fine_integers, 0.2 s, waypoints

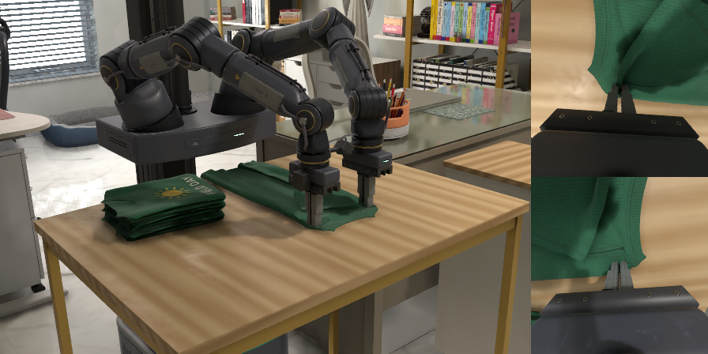R 651 -76 17, 1 -1 -100, 100 1 1, 4. L 646 85 17, 1 -1 -100, -100 0 -1, 6. Base. Camera 1578 -885 531, -76 56 -32, 60 80 -3
65146,-7641,1665,22012,22249,28,357,64587,8492,1650,22240,-22181,132,604,0,0,0

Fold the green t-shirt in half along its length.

64786,-7620,1277,22044,22276,-39,356,64256,8545,1211,22187,-22117,63,481,6,-5,-5
